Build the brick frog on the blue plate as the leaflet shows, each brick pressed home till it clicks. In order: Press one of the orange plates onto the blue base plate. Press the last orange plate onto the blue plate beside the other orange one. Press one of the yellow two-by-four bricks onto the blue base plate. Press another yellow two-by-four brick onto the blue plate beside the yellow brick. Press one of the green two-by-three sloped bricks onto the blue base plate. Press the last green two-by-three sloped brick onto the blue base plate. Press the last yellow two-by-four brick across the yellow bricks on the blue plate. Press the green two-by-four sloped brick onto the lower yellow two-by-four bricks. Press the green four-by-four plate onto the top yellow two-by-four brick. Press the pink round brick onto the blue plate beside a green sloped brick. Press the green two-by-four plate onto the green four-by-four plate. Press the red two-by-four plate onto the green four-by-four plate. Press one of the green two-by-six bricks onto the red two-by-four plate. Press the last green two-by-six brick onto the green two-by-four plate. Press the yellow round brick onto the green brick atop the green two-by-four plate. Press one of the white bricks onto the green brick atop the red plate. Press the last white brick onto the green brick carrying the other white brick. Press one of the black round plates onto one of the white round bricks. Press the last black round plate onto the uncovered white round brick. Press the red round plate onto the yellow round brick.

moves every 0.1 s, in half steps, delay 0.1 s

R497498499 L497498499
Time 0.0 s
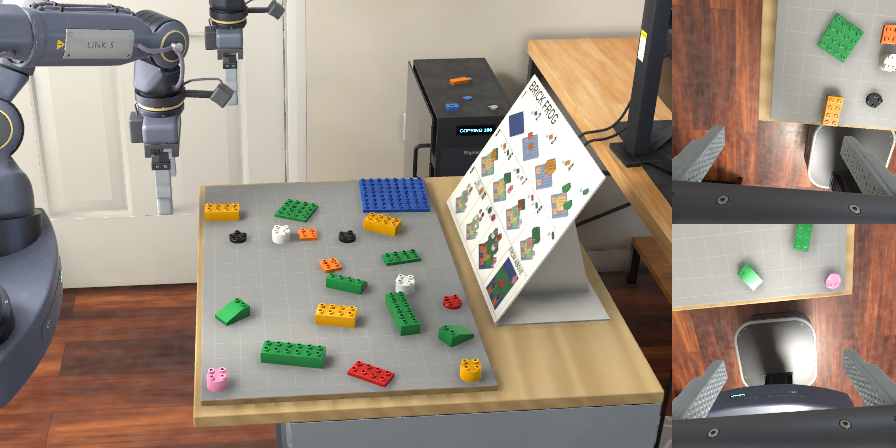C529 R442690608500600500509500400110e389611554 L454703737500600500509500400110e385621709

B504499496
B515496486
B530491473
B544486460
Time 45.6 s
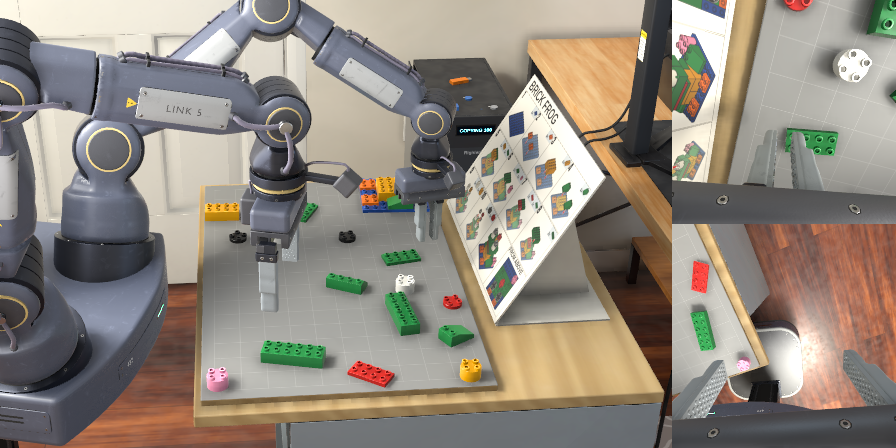C529 R486689548500600500483500401110e412612529 L543742666500600500404500470013e476645683

L510500369500480500500
L511498373500480500500
L510498371497480499500e527518431
L510500371499482498500e526524427
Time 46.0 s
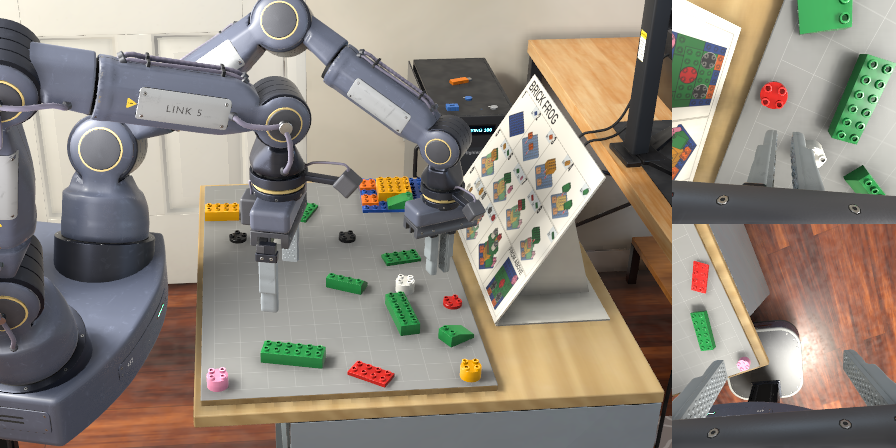C529 R486689547500600500483500401110e412612529 L546742639500600501410500457013e482646668

L510502377500482500500
L508504391500482500500
L505512415500484500500
L502520447499488498500
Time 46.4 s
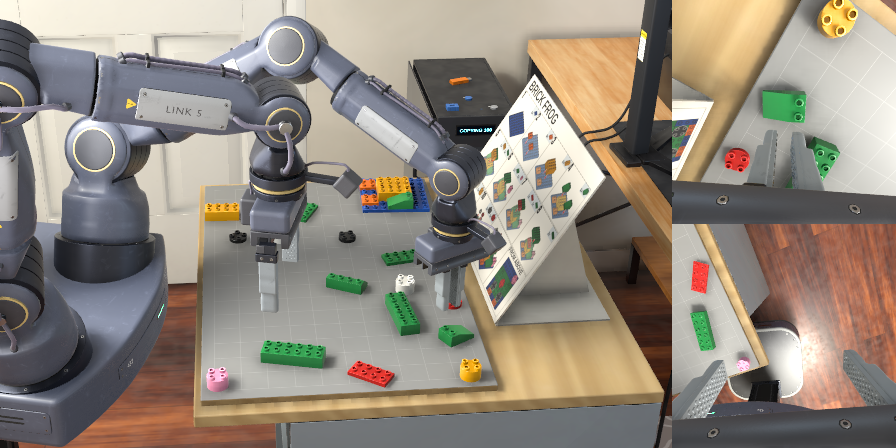C529 R486689547500600500483500401110e412612529 L548743615500600501416500445013e486651653

L502518479
L500512494
L498504501500498500500
hold
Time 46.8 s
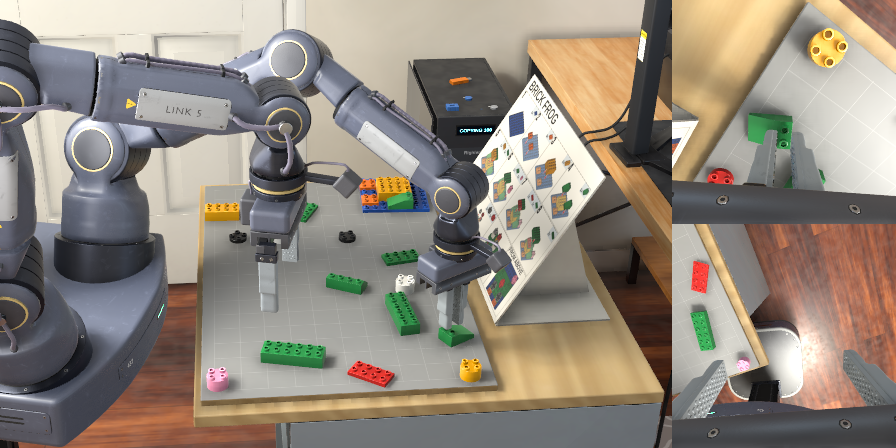C529 R486689547500600500483500401110e412612529 L548747610500600501418501442013e488654647

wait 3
L499498503
L499498504
hold
hold
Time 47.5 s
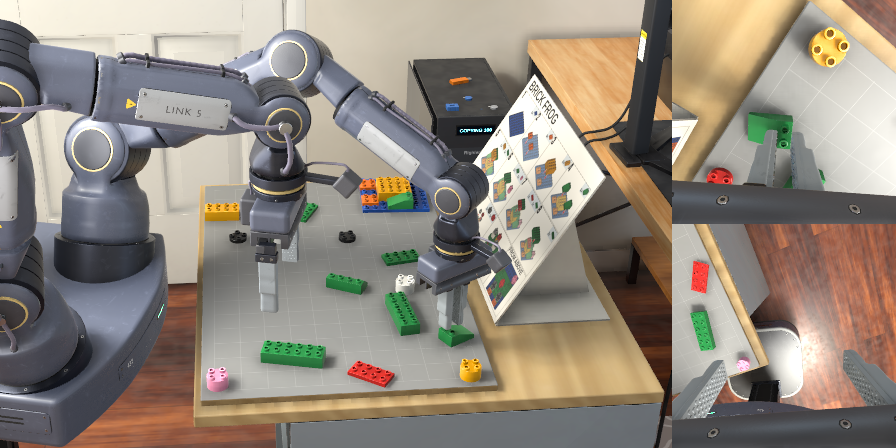C529 R486690547500600500483500401110e412612529 L548747610500600501419501442013e488654647

hold
L496508501
L494516502498502501500
L495518504
L498514501500500500487
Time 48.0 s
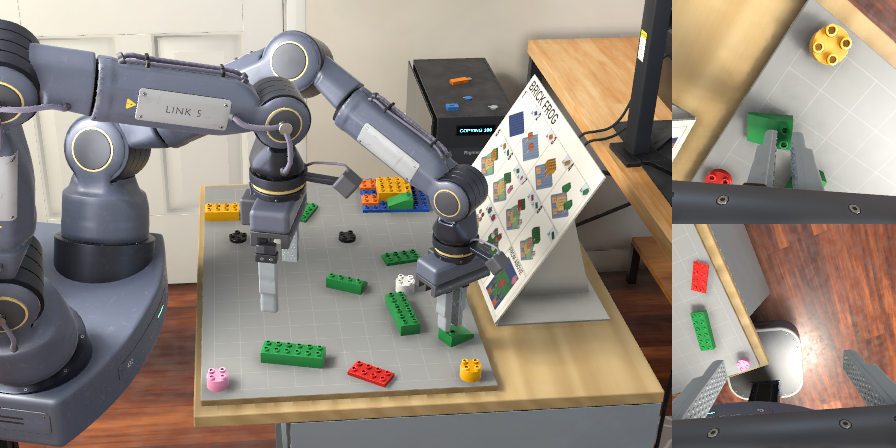C529 R486690547500600500483500401110e412612529 L548749611500600500419500442013e488655648

L498508501500500500500
hold
hold
hold
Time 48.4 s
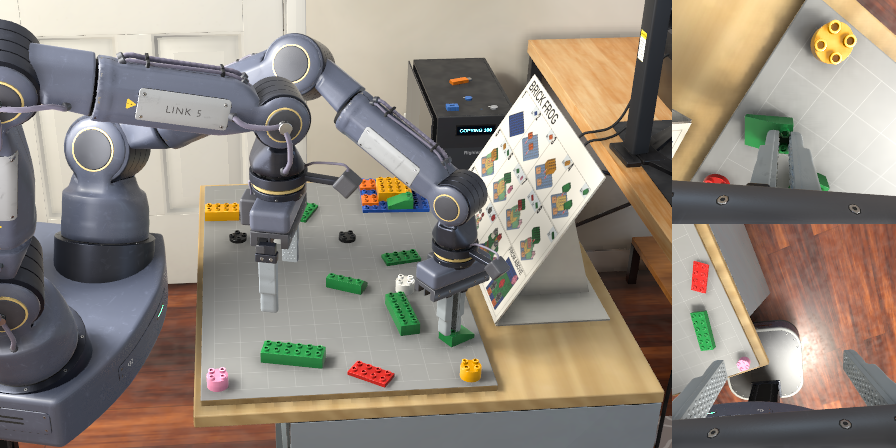C529 R486689547500600500483500401110e412612529 L548750611500600500418500442009e489656648

hold
L498496501
L498478501
L497454505500496500500
L495442537500482500500
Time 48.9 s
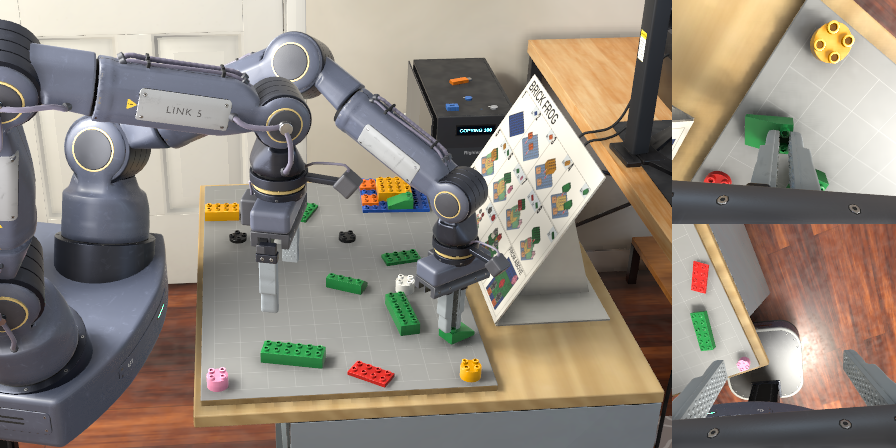C529 R486690547500600500483500401110e412612529 L548748611500600500419500442009e488655648

L492446574500466500500
L490466608500448500500
L487484626500436500500
L488496629500432500500
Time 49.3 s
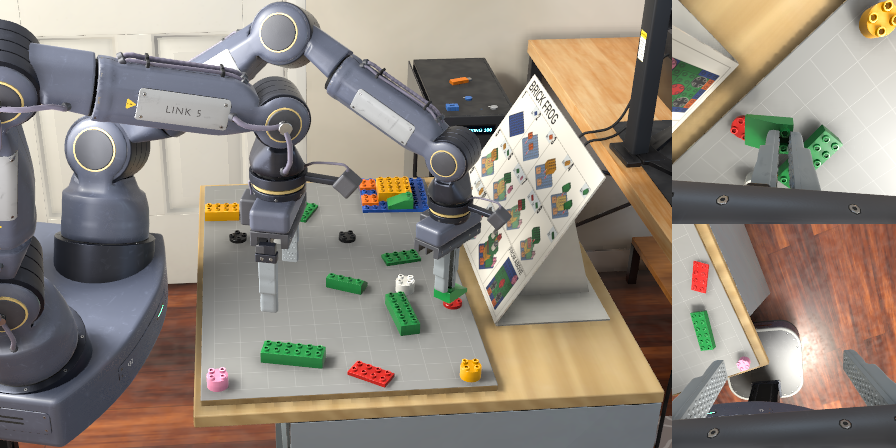C529 R486689547500600500483500401110e412612529 L546739627500600500438500422009e483646656

L487496634500430500500
L487496632500430500500
L487496632500430500500
L488496631500428500500
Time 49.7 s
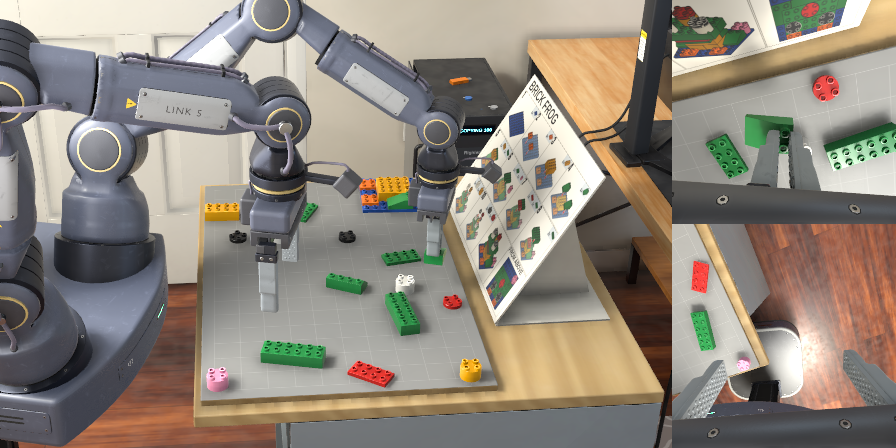C529 R486690547500600500483500401110e412612529 L544739655500600500484500401009e478641668

L487496628500432500500
L488496629503430501500
L488496629502430499500
L487496632500430500500
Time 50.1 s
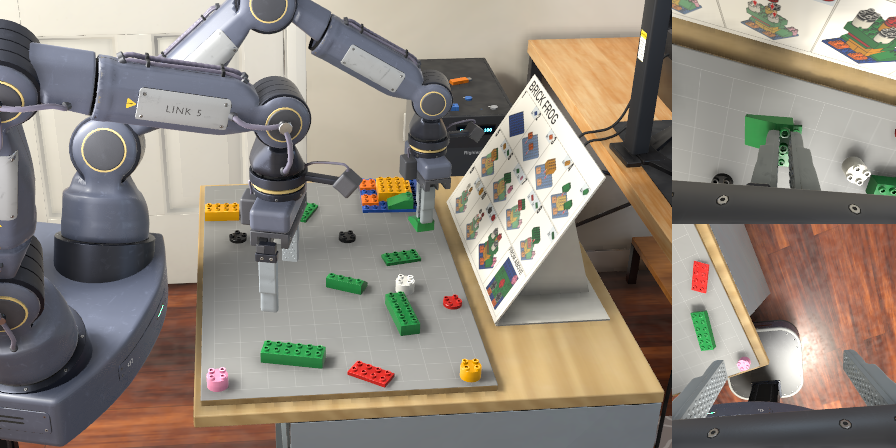C529 R486689548500600500483500401110e412612529 L542738682500600500534500406009e474640676

L487496632500430500500e496520547
L488496629500430500500
L488498629502432499500
L486498630502430499500
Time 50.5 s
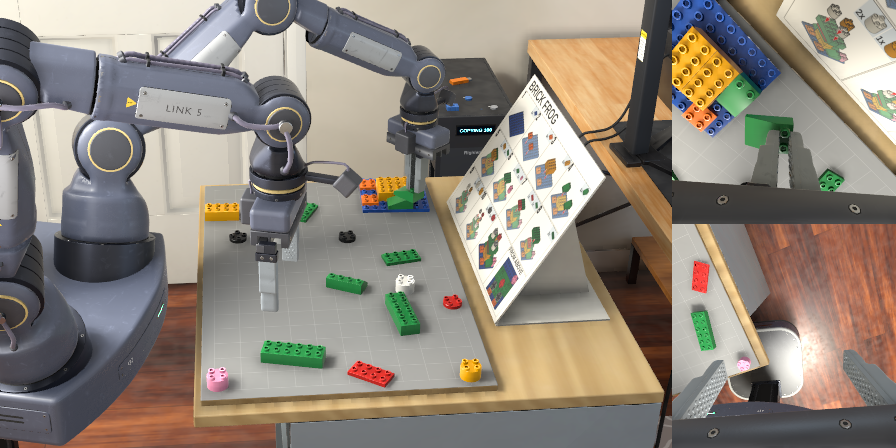C529 R486689548500600500483500401110e412612529 L539738709500600500576500434009e473643685

L487496628502430499500
L489498621500430500500
L489500612500432500500
L490512583501442497500
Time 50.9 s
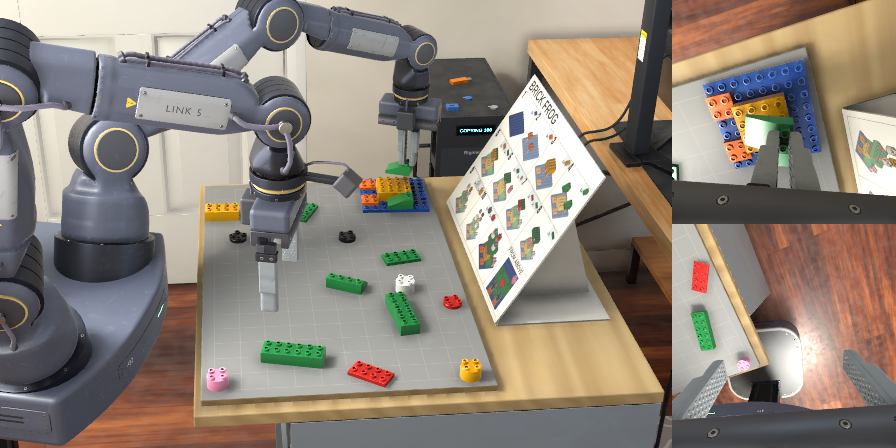C529 R486689548500600500483500401110e412612529 L537738735499600500598501479009e475652694

L494520554501456497500
L497518524502476499500
L498508507
L499500498
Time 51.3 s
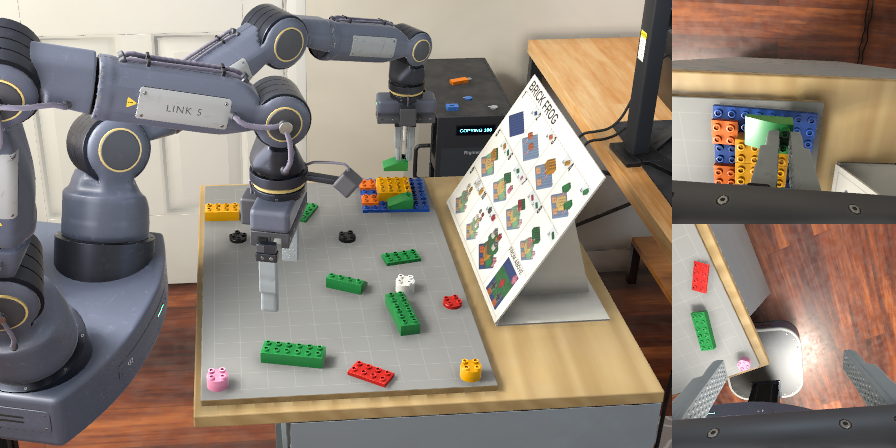C529 R486689548500600500483500401110e412612529 L536741745500600500600500506009e476662699

hold
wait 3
L497496497
hold
L499496496
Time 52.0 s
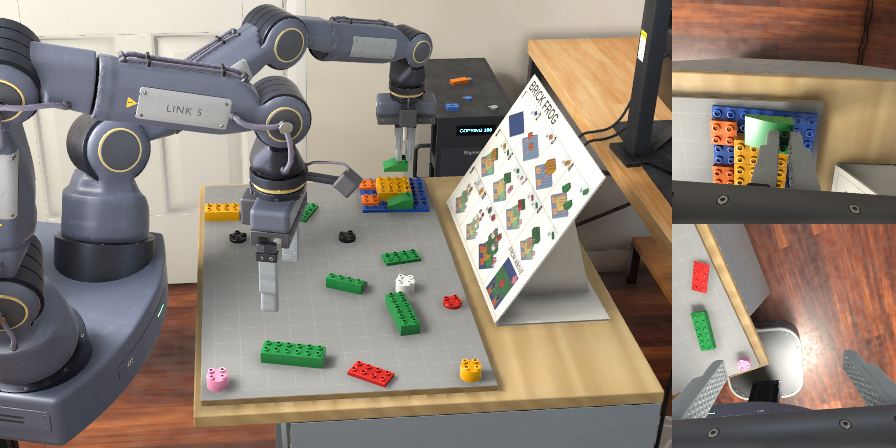C529 R486689548500600500483500401110e412612529 L536741745500600500600500505009e476662699

hold
hold
L499520496
L498540494
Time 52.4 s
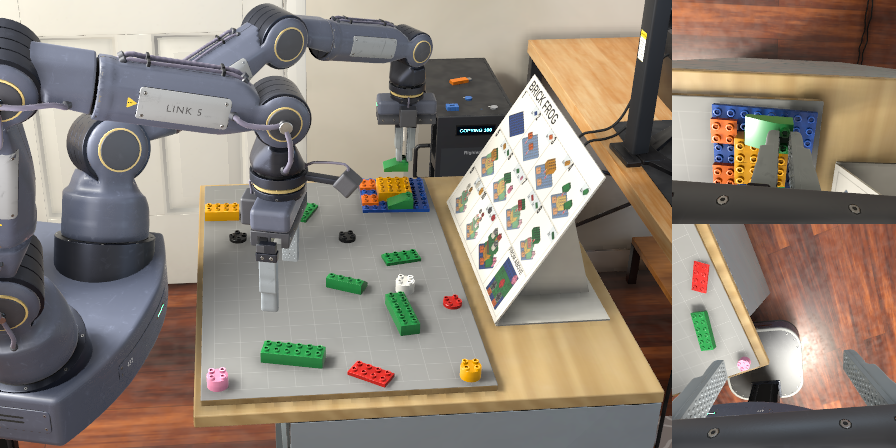C529 R486689548500600500483500401110e412612529 L537741745500600500600500505009e476662699

L498536492
L498514494
L499502496
L497502497
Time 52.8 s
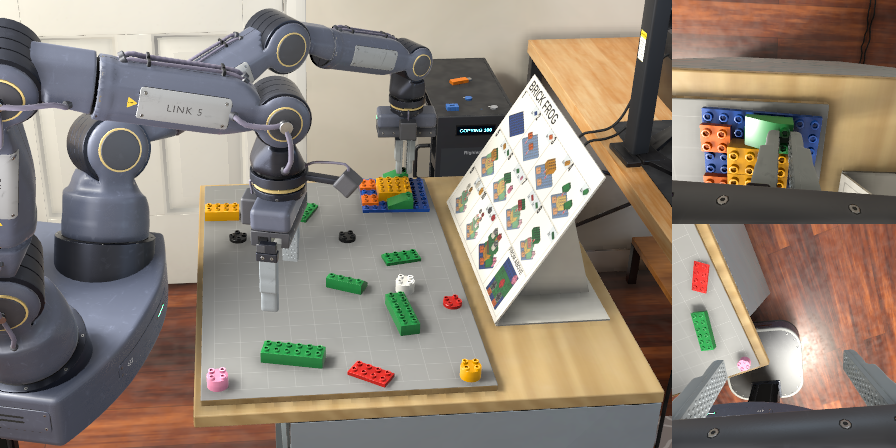C529 R486689548500600500483500401110e412612529 L537748744500600500600500505009e477664699

L497510499
L497514499
L497516499
hold
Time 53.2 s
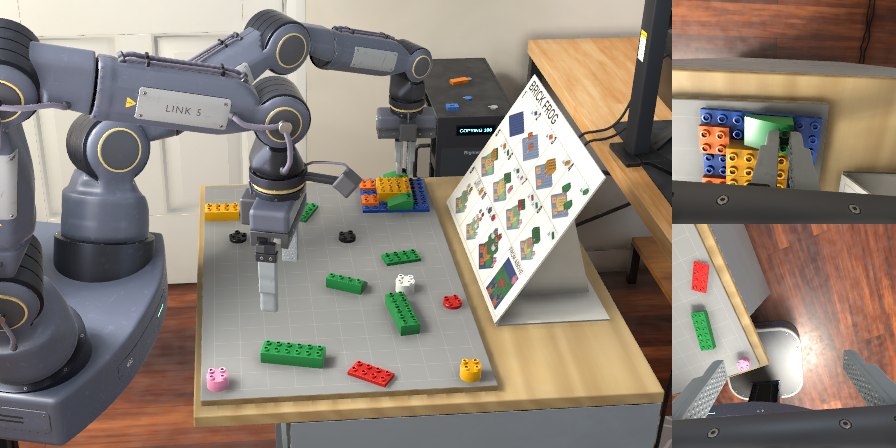C529 R486689547500600500483500401110e412612529 L537748744500600501600500505009e477665699

hold
L496506499497500499527
L496498499497500499531
hold
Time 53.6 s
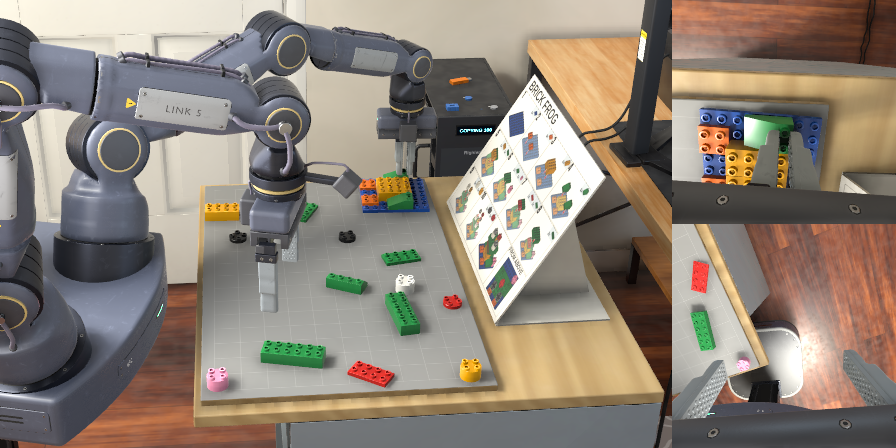C529 R486690547500600500483500401110e412612529 L537748744500600500600500505009e477665699

L496498499500500500500
hold
L499496498
L499504498
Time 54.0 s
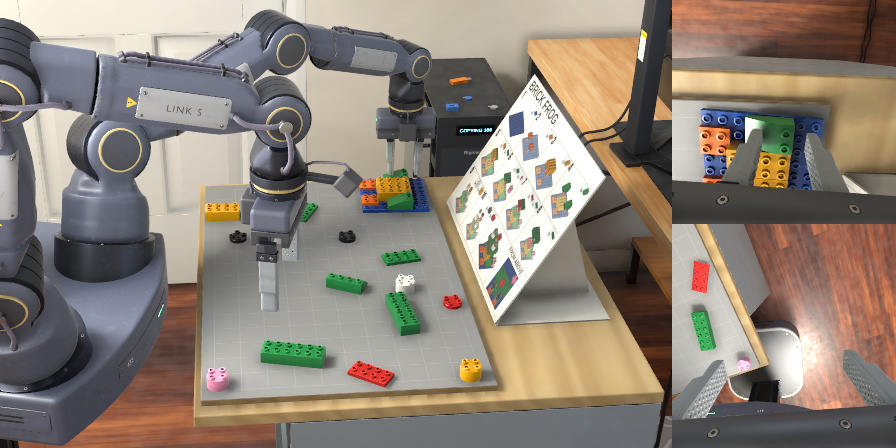C529 R486689548500600500483500401110e412612529 L537748744500600500600500505040e477665699

L499514498
L497520499
L497522499
L497524499
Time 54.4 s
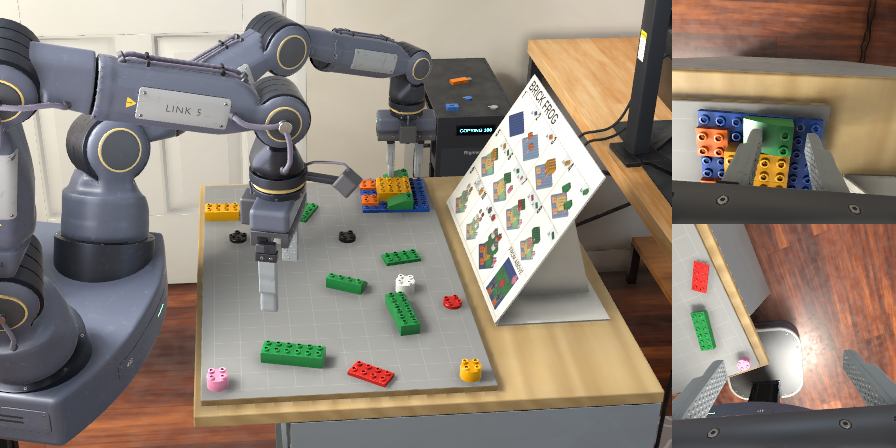C529 R486689548500600500483500401110e412612529 L537750744500600500600500505040e477665699

hold
hold
L497504499
L495490497
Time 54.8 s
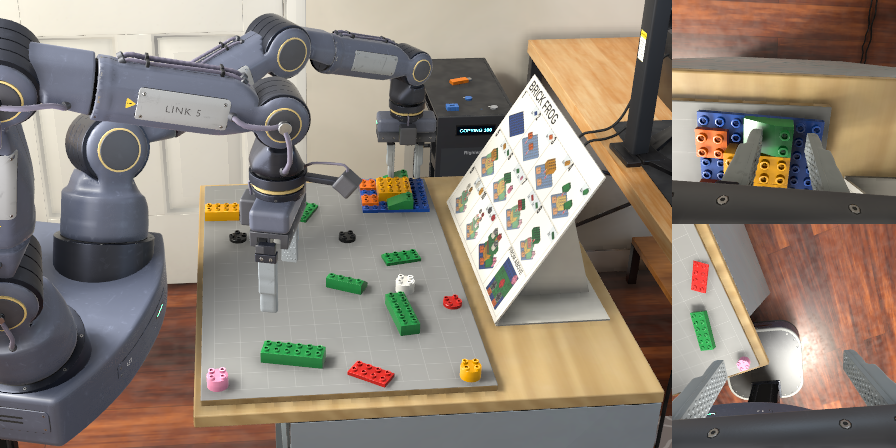C529 R486690547500600500483500401110e412612529 L537750744500600500600500505040e478667699

L490472495
L478456490499500498521
L448458481
L415472468
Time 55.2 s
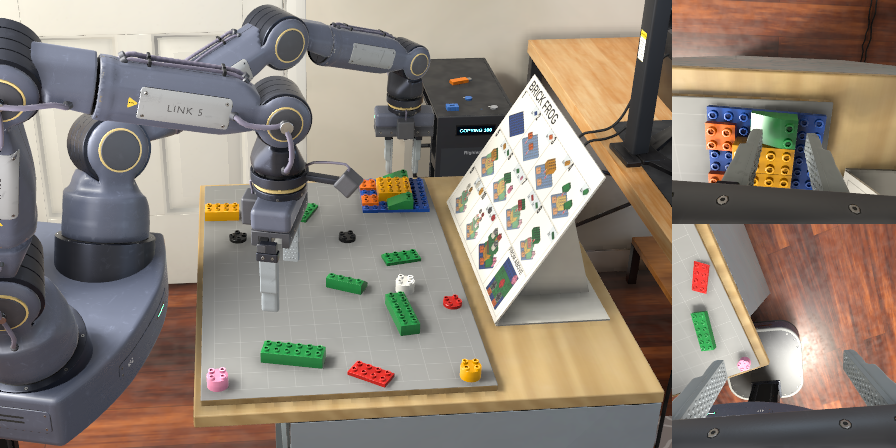C529 R486689548500600500483500401110e412612529 L535746743500600500600500505040e476661699

L393486458
L385494452
L382498451
L381498453
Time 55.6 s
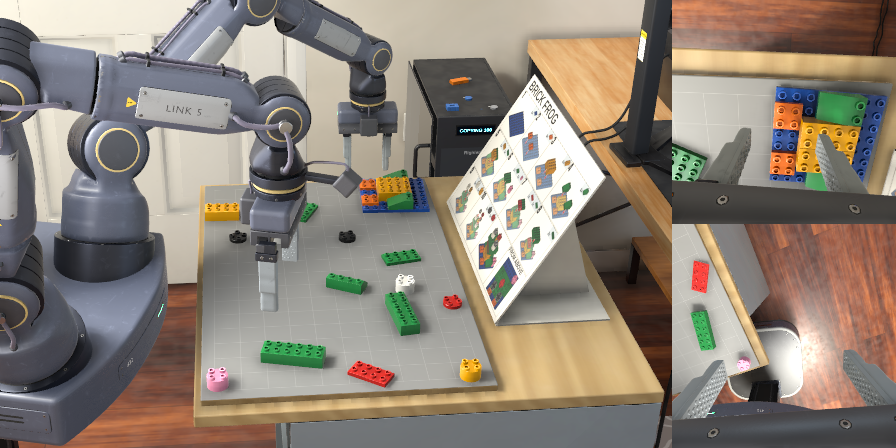C529 R486689548500600500483500401110e412612529 L515743736501600500600499505061e464640695

L381498453
L380500451
L380500451
L383500453
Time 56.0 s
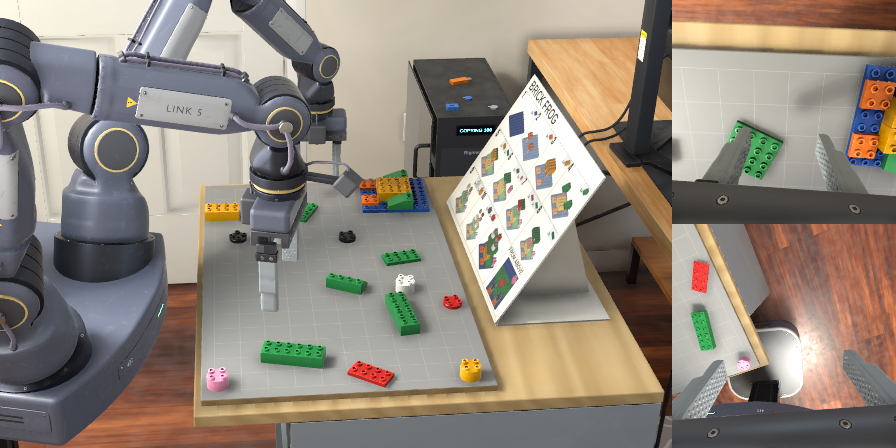C529 R486689548500600500483500401110e412612529 L491742726501600500600499505061e450626691

L381498455
L383498455500498500500
L390500457
L402504459
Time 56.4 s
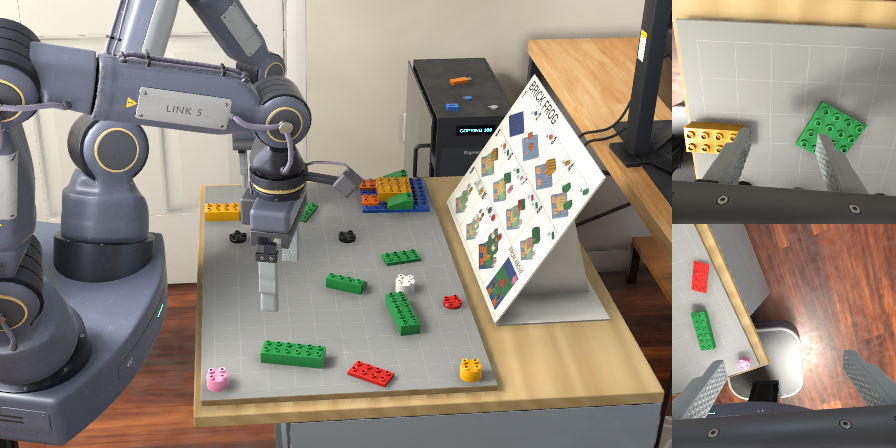C529 R486689548500600500483500401110e412612529 L467743717501600500600499505061e435618687

L426514471
L452522481
L477520493
L491512497
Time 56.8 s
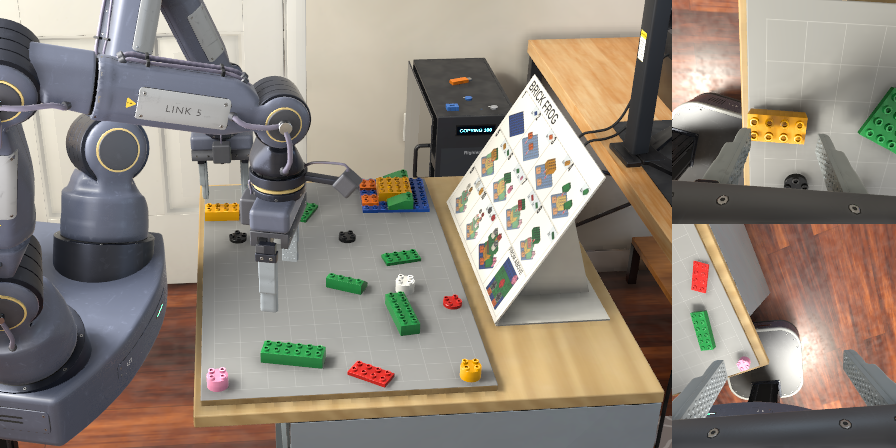C529 R486689547500600500483500401110e412612529 L451745710501600500600499506061e428616686

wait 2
L498498501
hold
L498500501
L498508501
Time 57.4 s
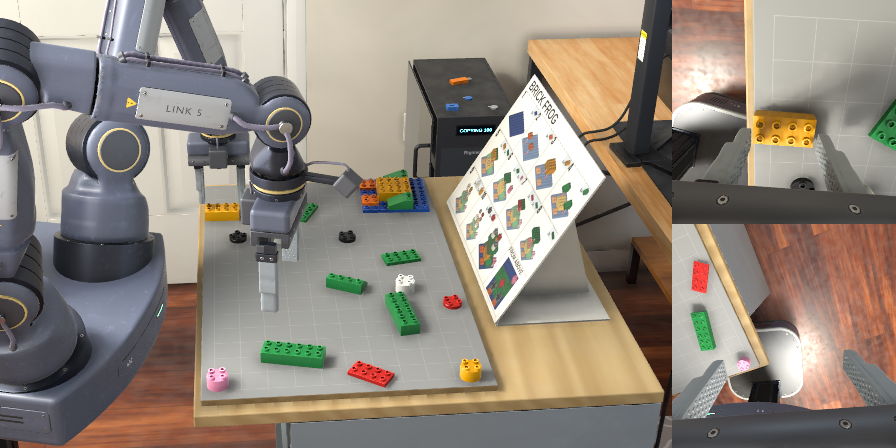C529 R486690548500600500483500401110e412612529 L450747710501600500600499506061e430616687

L498516501501498502500
L498518501
L497514499500500500460
L497506499500500500460
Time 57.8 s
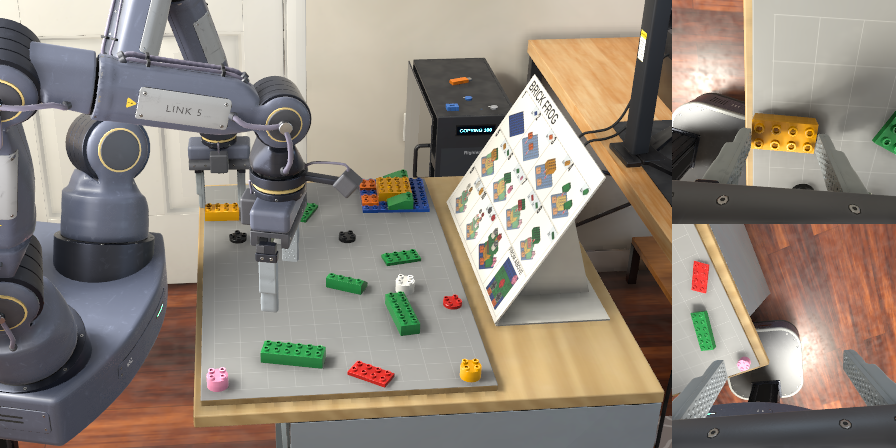C529 R486690548500600500483500401110e412612529 L450750710499600500600501507061e433618688

L497500499500500500460
hold
L497500499500500500490
L497500499500500500490
